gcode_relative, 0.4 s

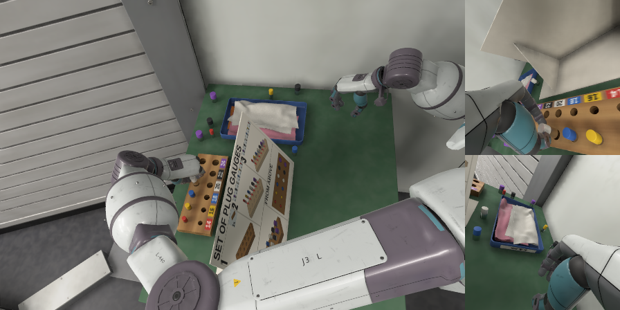R 442 -101 88, 0 -1 -100, 100 9 0, 36, tips 21 29 154, 30 86 154, 6 86 154. L 641 425 73, 22 -15 -96, 34 94 -7, 4, tips 22 -41 153, 25 -75 155, 9 -56 79. Base. Camera 122 564 945, 47 -27 -84, -68 -72 -14

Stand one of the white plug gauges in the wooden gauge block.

T2 G91 G1 X-0.1 Y0.6 Z-4.3 A0.0 B0.0 C0.0 S0.0
